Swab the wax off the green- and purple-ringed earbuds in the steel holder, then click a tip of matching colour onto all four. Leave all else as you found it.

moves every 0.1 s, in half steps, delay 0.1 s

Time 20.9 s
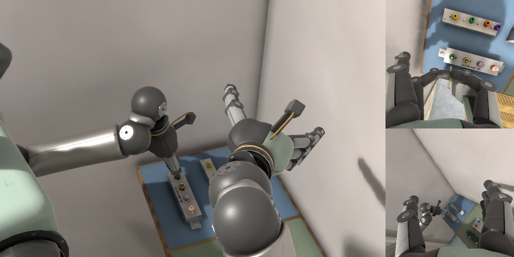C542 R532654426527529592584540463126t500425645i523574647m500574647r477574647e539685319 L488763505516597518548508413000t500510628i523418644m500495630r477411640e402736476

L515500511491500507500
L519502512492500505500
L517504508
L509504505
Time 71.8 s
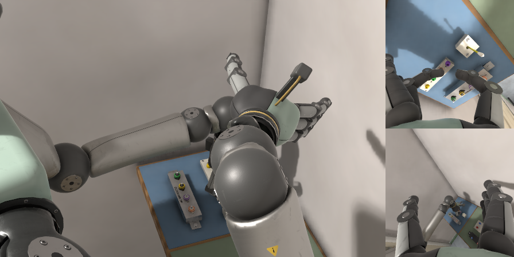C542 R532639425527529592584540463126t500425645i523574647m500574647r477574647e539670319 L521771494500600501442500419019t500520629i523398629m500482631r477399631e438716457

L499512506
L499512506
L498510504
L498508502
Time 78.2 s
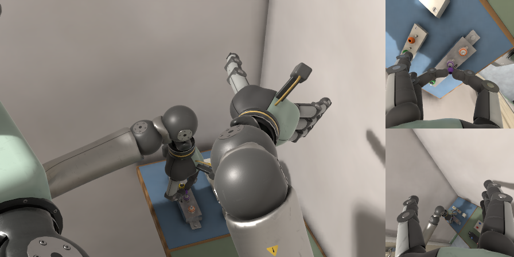C542 R532639425527529592584540463126t500425645i523574647m500574647r477574647e539670319 L498770489504600507442508419005t500514629i523421645m500490631r477421645e414727449

L502506500t500487492i500501500m500521486r500501500
L500506500
L498508500
L496510500
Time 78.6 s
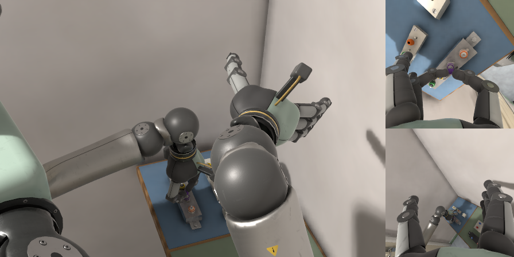C542 R532639425527529592584540463126t500425645i523574647m500574647r477574647e539670319 L498771489504600507442509419005t500514629i523422645m500490631r477422645e414727449

L498514500
L498518500
L496520500
L494518499
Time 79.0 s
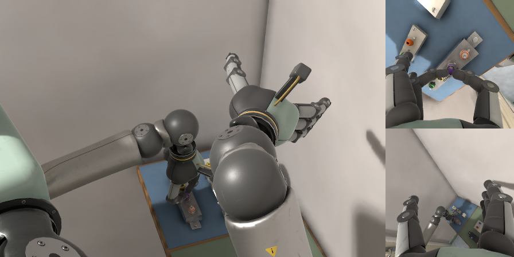C542 R532639425527529592584540463126t500425645i523574647m500574647r477574647e539670319 L498773489505600507442509419005t500514629i523422645m500490631r477422645e414727449

L494520497
L494524497
L492526497
L498500502500500500500
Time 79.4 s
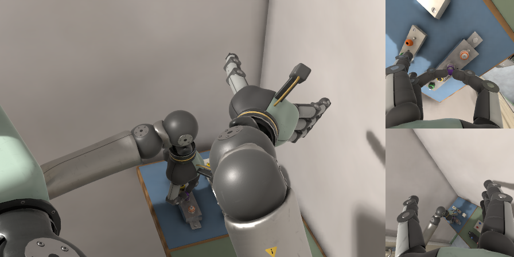C542 R532639425527529592584540463126t500425645i523574647m500574647r477574647e539671319 L498773489505600508442509419006t500513628i523422645m500489630r477422645e414727449

hold
L498502500498500500500
hold
L498502500
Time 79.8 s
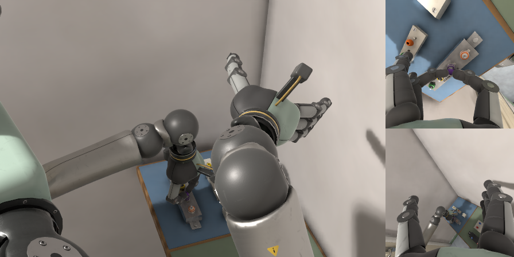C542 R532639425527529592584540463126t500425645i523574647m500574647r477574647e539670319 L498773489505600507442508419005t500514629i523422645m500490631r477422645e414727449

hold
hold
L498502498t500489493m500517489
Lt500490494m500515491
Lt500491495m500514492
L500502498m500513493
Lt500492495m500512493
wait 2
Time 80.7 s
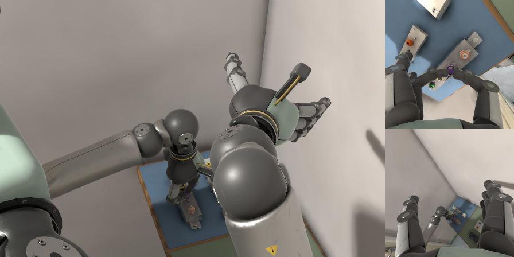C542 R532639425527529592584540463126t500425645i523574647m500574647r477574647e539670319 L499773489505600507442508419005t500514629i523422645m500491631r477422645e414727449

Lt500493496m500511494
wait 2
Lm500510495
Lt500495497m500508496
Lt500496498i500499500m500506497r500499500
Li500497499r500497499
Lt500497499i500494497m500505498r500494497
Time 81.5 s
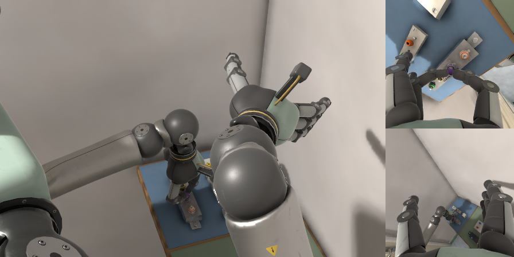C542 R532639425527529592584540463126t500425645i523574647m500574647r477574647e539670319 L499773489505600507442508419005t500514629i523421644m500490631r477421644e414727449

Li500492496m500504498r500492496
Li500491495r500491495
Lt500498499i500492495r500492495
Li500494496r500494496
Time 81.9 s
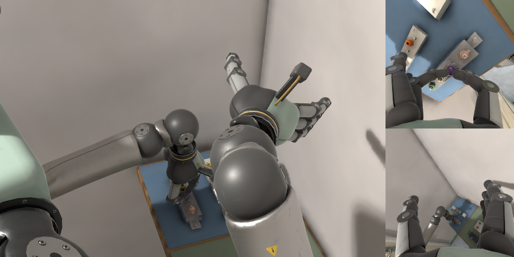C542 R532639425527529592584540463126t500425645i523574647m500574647r477574647e539670319 L499773489505600507442508419005t500514629i523412640m500490631r477412640e414727449

L500500498i500495497r500495497
L498498500i500496497m500503499r500496497
Li500497498r500497498
Li500498498r500498498
Li500498499r500498499
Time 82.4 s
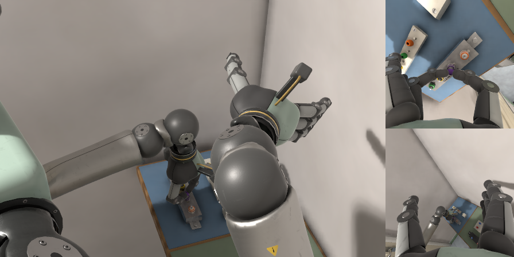C542 R532639425527529592584540463126t500425645i523574647m500574647r477574647e539670319 L499773489505600507442508419006t500514629i523404635m500490631r477404635e414727449

hold
Lt500499500i500500501m500501500r500500501
Lt500501500i500502501m500499500r500502501
hold
L498500500t500502500i500501500
Lm500498500
Lt500503500m500497500
Lt500502500i500498499m500496500r500498499
Lt500500499i500495497r500495496
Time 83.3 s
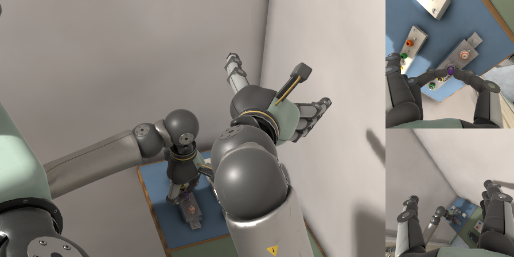C542 R532639425527529592584540463126t500425645i523574647m500574647r477574647e539670319 L499773489505600507442508419010t500516629i523406636m500488631r477406636e414727449

Lt500499500i500494495r500494495
Li500495496r500494495
Li500497497
Lr500497498
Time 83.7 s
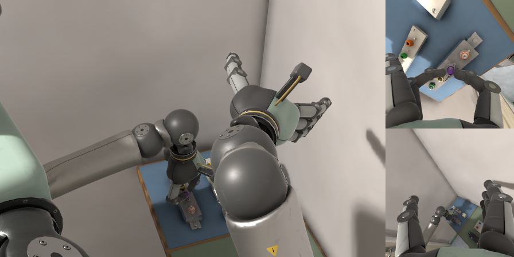C542 R532639425527529592584540463126t500425645i523574647m500574647r477574647e539670319 L499773489505600507442508419012t500516629i523401632m500486631r477399630e414727449

Li500496496
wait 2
Lt500501500m500499500
L498500498
L496502496
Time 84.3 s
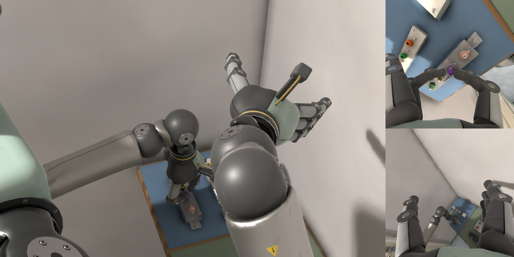C542 R532639425527529592584540463126t500425645i523574647m500574647r477574647e539670319 L499773489505600507442508419013t500516629i523401632m500485631r477398629e414727449

L494504499
L494504503
hold
L496502502
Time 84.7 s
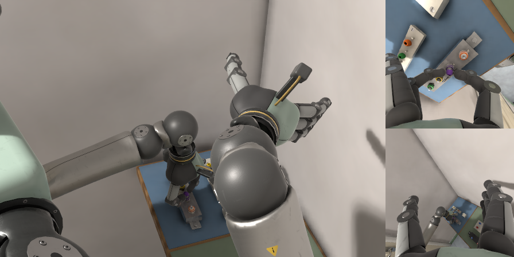C542 R532639425527529592584540463126t500425645i523574647m500574647r477574647e539670319 L498774489505600507442508419014t500517629i523401632m500485631r477398629e413728449

hold
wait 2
Lt500497499i500497497m500504499
Lt500494499m500506499
hold
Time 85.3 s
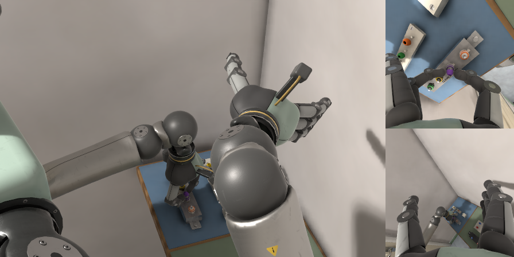C542 R532639425527529592584540463126t500425645i523574647m500574647r477574647e539670319 L498774490505600507442508419012t500516629i523401632m500486631r477398629e413728449

Lt500496500m500501500
Lt500500499i500497497m500503498r500501501
Li500499499r500503502
Lr500504503
L500498498i500500499r500503503
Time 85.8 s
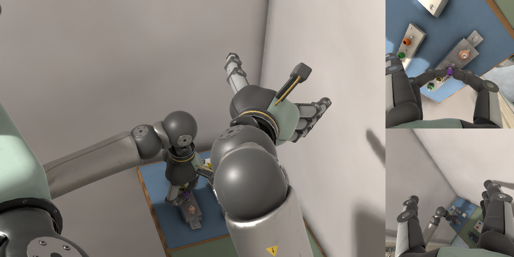C542 R532639425527529592584540463126t500425645i523574647m500574647r477574647e539670319 L498774490505600507442508419008t500514629i523403634m500488630r477401632e413728449

Li500499499m500502499r500505504
L500498498
L500498498i500498498
Lr500503502
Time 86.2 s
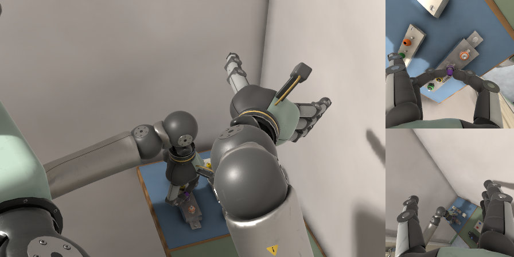C542 R532639425527529592584540463126t500425645i523574647m500574647r477574647e539670319 L498774489505600507442508419008t500514629i523406636m500488630r477405635e414728449

L500498498
hold
hold
hold
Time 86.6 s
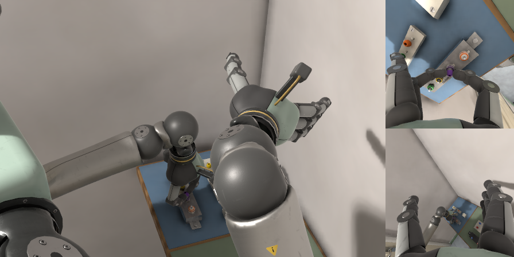C542 R532639425527529592584540463126t500425645i523574647m500574647r477574647e539670319 L498774489505600507442508419008t500514629i523408638m500488630r477407636e414727449

L500500498
hold
hold
L500500498
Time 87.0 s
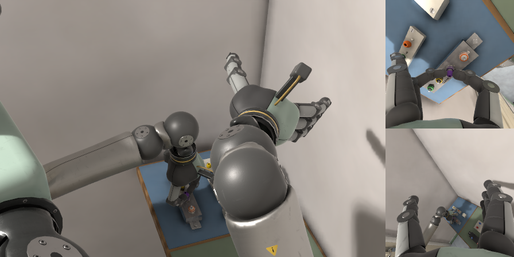C542 R532639425527529592584540463126t500425645i523574647m500574647r477574647e539670319 L499774489505600507442508419008t500514628i523408638m500488630r477407637e414727449

hold
L498498498
hold
hold
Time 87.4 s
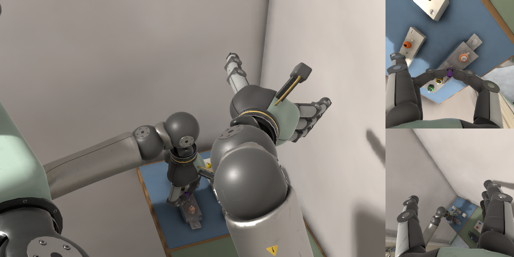C542 R532639425527529592584540463126t500425645i523574647m500574647r477574647e539670319 L499774489505600507442508419008t500514628i523408638m500488630r477407637e414727449

L498500500503502506500
L498500498507502511500
L498500498511500515500
L496500500514500519500
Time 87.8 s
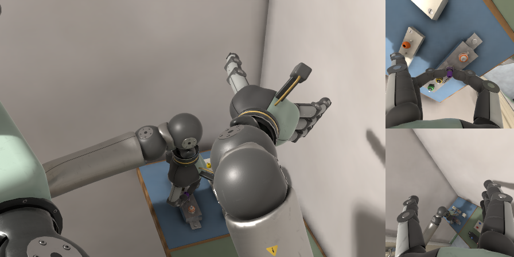C542 R532639425527529592584540463126t500425645i523574647m500574647r477574647e539670319 L499774489499599510441508420008t500514628i523408638m500488630r477407637e415726454

L496500500516500523500
L496500498516498523500
L496500500516498521500
L496500500512500517500
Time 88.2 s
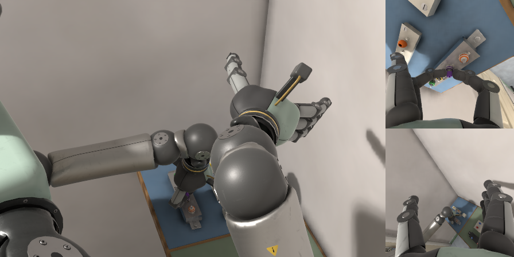C542 R532639425527529592584540463126t500425645i523574647m500574647r477574647e539670319 L498774489483596522441508420009t500514628i523408638m500487630r477407637e420723462

L496498500507500509500
hold
hold
L498500500
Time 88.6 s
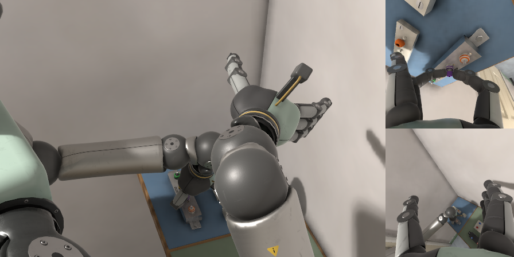C542 R532639425527529592584540463126t500425645i523574647m500574647r477574647e539670319 L498774489477593527440508420008t500514628i523408638m500487630r477407637e422722464

L498502500
hold
hold
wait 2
Le501496510
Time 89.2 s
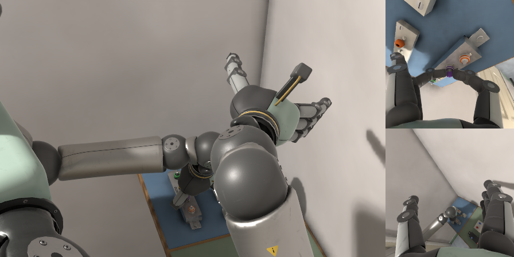C542 R532639425527529592584540463126t500425645i523574647m500574647r477574647e539670319 L498774489477594527440508420008t500514628i523408638m500488630r477407637e422722464

hold
Le504494518
Le506492520
L496500500e508490517
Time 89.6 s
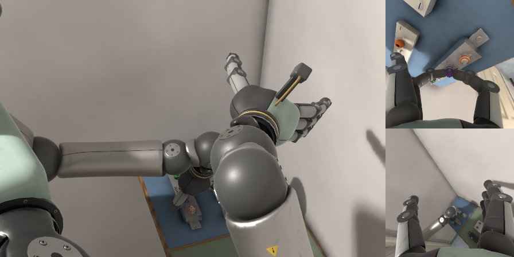C542 R532639425527529592584540463126t500425645i523574647m500574647r477574647e539670319 L498774489477594527440508420008t500514628i523408638m500488630r477407637e422721467

Le511490513
Le513490513
L496502498e515490513
Le517488510
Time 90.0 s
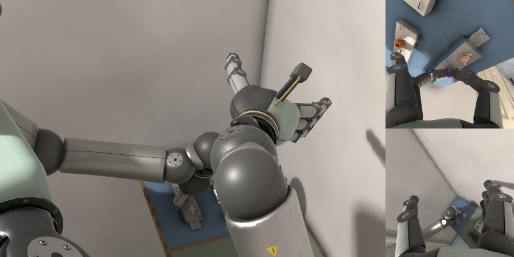C542 R532639425527529592584540463126t500425645i523574647m500574647r477574647e539670319 L498774489477594527440508420008t500514628i523408638m500487630r477407637e424718471

Le519488510
Li500497498m500502500
L496500500498500498500i500499500m500501500e508496501
L496498498495502494500t500501500m500499500
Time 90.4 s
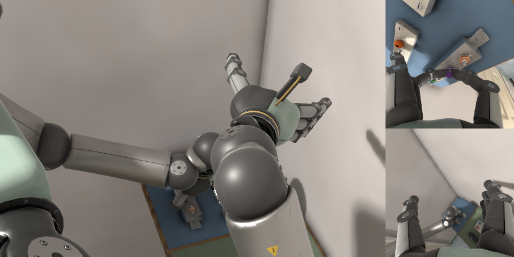C542 R532639425527529592584540463126t500425645i523574647m500574647r477574647e539670319 L498774489478594526440508420009t500514628i523407637m500487630r477407637e426717473

L496498498491502489500
L498498500486500483500t500502500i500501501m500499500
L498498500482500476500t500502500i500502502m500499500
L498496500479500472500t500502500
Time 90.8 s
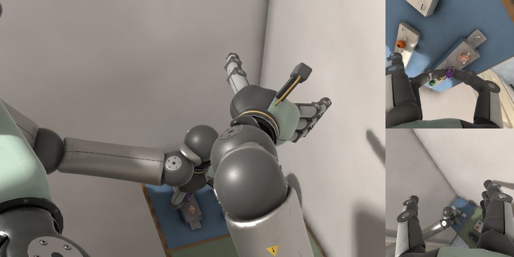C542 R532639425527529592584540463126t500425645i523574647m500574647r477574647e539670319 L498774489490598516440507420012t500515628i523408638m500485630r477407637e421721468

L498496500481500470500i500499500m500499500
L498496502481500470500
L498496504479500472500i500494496r500496497
L498496504481500472500i500494495r500493495
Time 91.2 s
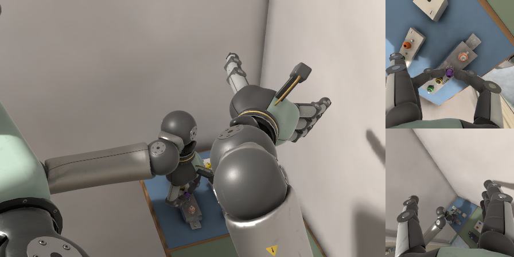C542 R532639425527529592584540463126t500425645i523574647m500574647r477574647e539670319 L499774489512599500442507419014t500516628i523407637m500485630r477406636e417726451

L496496502483498473500t500501501i500492493r500492494
L496498502488498483500i500493494
L496500502495500492500r500497498
hold
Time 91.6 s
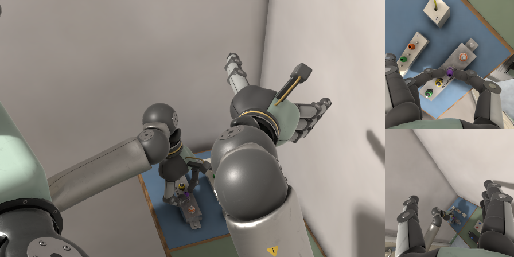C542 R532639425527529592584540463126t500425645i523574647m500574647r477574647e539670319 L499774489526596491444508418015t500517629i523399630m500484630r477398630e420726438

Lr500499499
L498498500i500499499
Lr500498498
hold
hold
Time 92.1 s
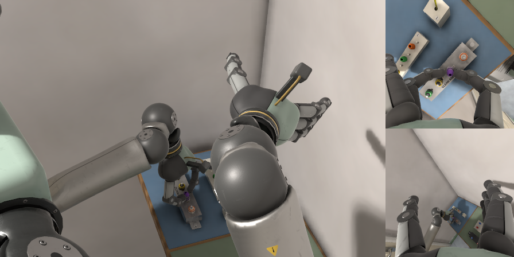C542 R532639425527529592584540463126t500425645i523574647m500574647r477574647e539670319 L499774489526596492444508418015t500517629i523398629m500484630r477399631e420727438

L496496500
L496494500
hold
hold
hold
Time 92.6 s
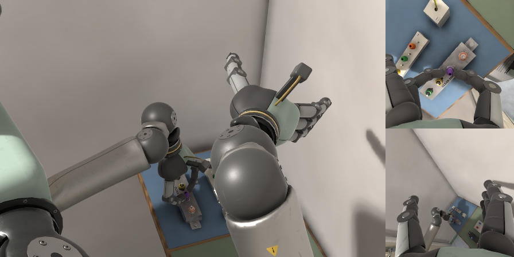C542 R532639425527529592584540463126t500425645i523574647m500574647r477574647e539670319 L499773489526596492444508418014t500517629i523397629m500485630r477399631e420727438

Lt500497500m500503500r500498498
Lt500495500m500505500
hold
Lt500496500m500505500
Lt500501500m500501500
Lt500499498i500502501m500504497r500499499
Lt500496497i500506505m500508495r500502501
Lt500493495i500506505m500511493r500505504
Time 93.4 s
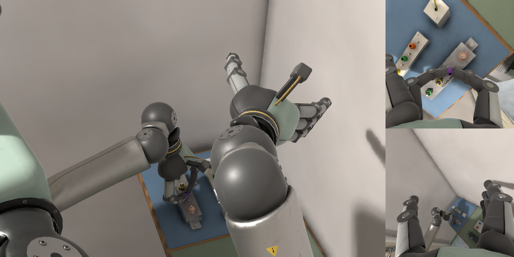C542 R532639425527529592584540463126t500425645i523574647m500574647r477574647e539670319 L499773489526596492444508418006t500514628i523400631m500489630r477401633e420727438

L498498498500500502500t500494496i500506505r500506505
L498498498505500506500t500493497i500506505m500512494r500505504
L500498498509500511500i500507505r500503502
L500498498512500517500i500507504r500503502
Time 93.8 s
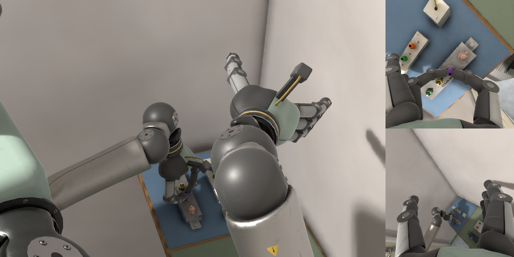C542 R532639425527529592584540463126t500425645i523574647m500574647r477574647e539670319 L499773489521598495443508418006t500513629i523407637m500489630r477409638e418727443

L500500498514500519500i500507504m500512493
L500502498514500519500t500494496i500507504r500503502
L498502498512500517500i500507504
L498502498509500513500i500507504
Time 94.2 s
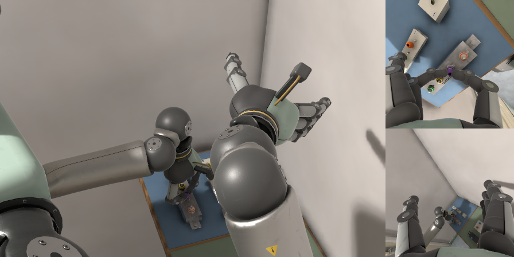C542 R532639425527529592584540463126t500425645i523574647m500574647r477574647e539670319 L499773489509600504442509419006t500513629i523414641m500489631r477411640e416725457

L498502498505500508500i500507503
hold
hold
L496502498500500500500
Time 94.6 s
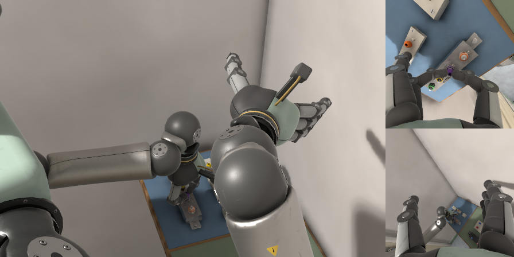C542 R532639425527529592584540463126t500425645i523574647m500574647r477574647e539670319 L499773489503600508442509419006t500513628i523422645m500489630r477413641e416725460

hold
hold
Lt500491495i500499500m500517489
L498504500t500489493m500519487
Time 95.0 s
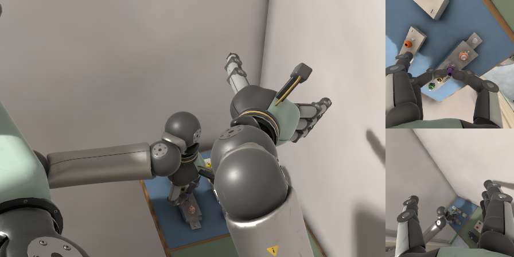C542 R532639425527529592584540463126t500425645i523574647m500574647r477574647e539670319 L499773489503600508442509419006t500513628i523422645m500489630r477413641e416724461

L496506500m500520487
L496508498t500488493i500501500
L496510498
L494512499
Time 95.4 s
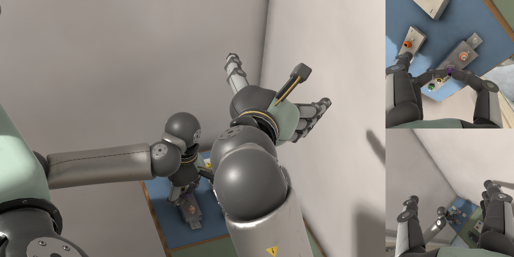C542 R532639425527529592584540463126t500425645i523574647m500574647r477574647e539670319 L499774489503600508442509419006t500513628i523423645m500489630r477413641e416725460

L494510499
L494512499
L494514499
hold
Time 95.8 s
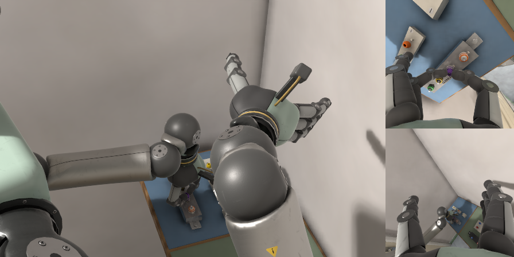C542 R532639425527529592584540463126t500425645i523574647m500574647r477574647e539670319 L499774489504600508442509419006t500512628i523423645m500488630r477413641e416725459

hold
Lt500490495
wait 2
L496504498t500494497m500513493
L496496498t500499500m500502500
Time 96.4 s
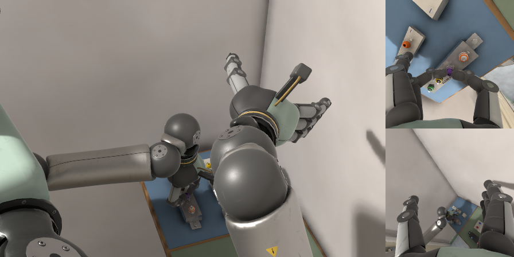C542 R532639425527529592584540463126t500425645i523574647m500574647r477574647e539671319 L499774489503600508442509419006t500512628i523423645m500488630r477413641e416725460

L498494498t500501500m500499500
L498494498
L498490498t500502500
L498488500m500499500
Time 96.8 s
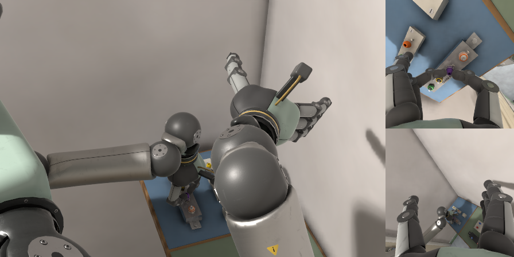C542 R532639425527529592584540463126t500425645i523574647m500574647r477574647e539670319 L499773489503600508442508419008t500514628i523423645m500487631r477413641e416725461

L498482500t500505500i500497499m500495500r500498499
L500478502t500505500i500488494r500492494
L511482509498508500500t500505501i500482490r500489492
L526492518496514502500i500484490
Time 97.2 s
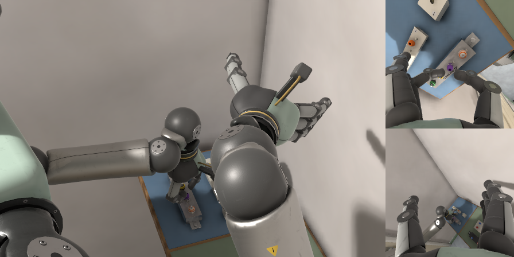C542 R532639425527529592584540463126t500425645i523574647m500574647r477574647e539670319 L500769490503600507439507421017t500518628i523409638m500483631r477406637e417724463

L540498524496518502500i500486490
L551498529496520502500r500496496
L560500537496522502500i500494495r500496496
L558504537496520502500
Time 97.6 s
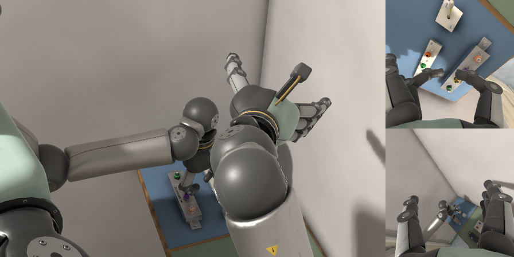C542 R532639425527529592584540463126t500425645i523574647m500574647r477574647e539670319 L511770496501600504429504430019t500519629i523399631m500482631r477403634e431719460

L547512528496520500500r500493494
L532518519498520500500
L515518511498516500500r500496496
L505512506498512500500r500498498
